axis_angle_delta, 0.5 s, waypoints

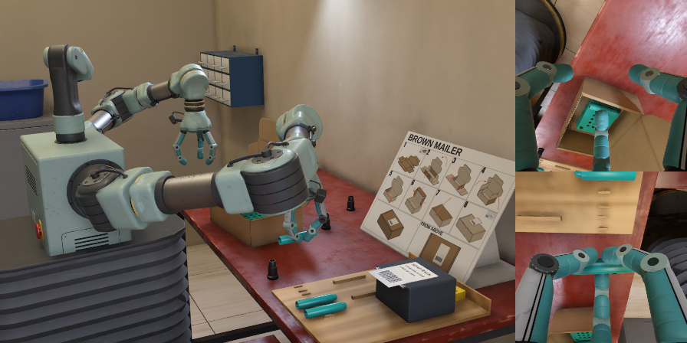R 423 -300 131, 0 0 -100, -82 57 0, 15, tips 0 -13 145, 11 3 143, -19 12 147. L 439 309 171, 0 0 -100, 55 83 0, 67, tips 0 41 144, 36 -20 144, -36 -20 144. Base. Camera -209 -1326 604, 45 86 -26, 88 -47 -3

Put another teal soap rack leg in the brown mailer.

right position: 4.8 15.5 -1.0; rotation: -0.02 -0.03 1.00 4.8; gripper: 0.0; thumb: 0.0 0.4 -0.2; index: -0.5 0.2 -0.2; middle: 1.2 -1.0 -0.6
left position: 0.1 0.1 -0.1; rotation: 0.25 -0.62 -0.74 0.2; gripper: 6.6; thumb: 0.0 -0.1 -0.1; index: 0.0 0.0 0.0; middle: 0.0 0.0 0.0
base: 0.0 -0.1 0.0
